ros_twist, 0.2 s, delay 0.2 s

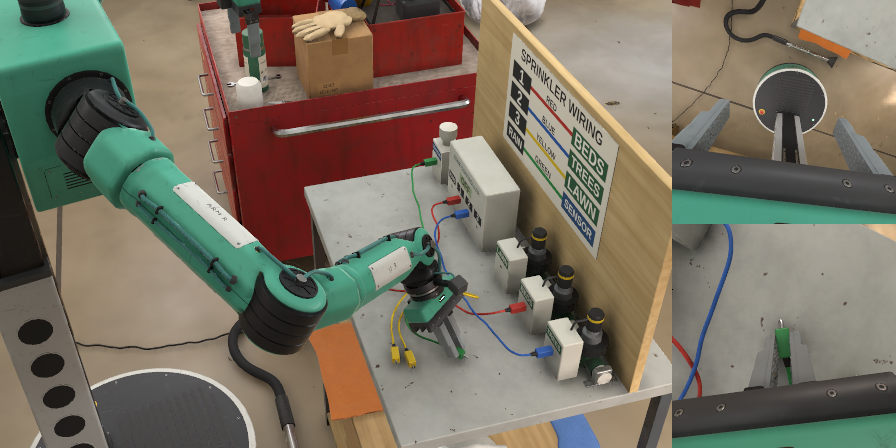R 565 -512 26, 24 -43 -87, -87 -49 0, 13. L 430 122 391, 0 0 -100, 0 -100 0, 110. Base. Camera -29 -1411 1167, 30 72 -62, 91 -41 -4

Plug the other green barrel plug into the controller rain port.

right_twist: {linear: {x: 0.063, y: 0.170, z: 0.094}, angular: {x: 0.00, y: -0.01, z: 0.41}}
right_gripper: {position: 0.000}
left_twist: {linear: {x: 0.000, y: 0.000, z: 0.000}, angular: {x: 0.00, y: 0.00, z: 0.00}}
left_gripper: {position: 0.110}
cmd_vel: {linear: {x: 0.000, y: 0.000}, angular: {z: 0.00}}
